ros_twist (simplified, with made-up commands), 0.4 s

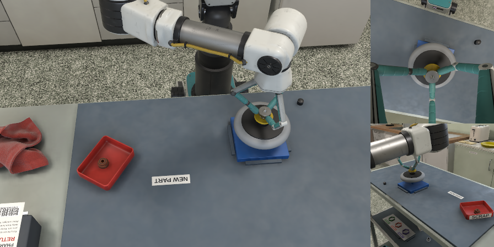R 569 37 107, 0 0 -100, 29 96 0, 26, tips 0 -20 167, 17 10 167, -17 10 167. Camera 1155 -205 928, -58 4 -81, 9 100 -2

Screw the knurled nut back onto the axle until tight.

twist: {linear: {x: 0.000, y: -0.002, z: 0.001}, angular: {x: 0.00, y: 0.00, z: 0.74}}
gripper: {position: 0.032}
thumb: {thumb_x: 0.000, thumb_y: -0.014, thumb_z: 0.003}
index: {index_x: 0.018, index_y: 0.009, index_z: 0.006}
middle: {middle_x: -0.015, middle_y: 0.010, middle_z: 0.006}
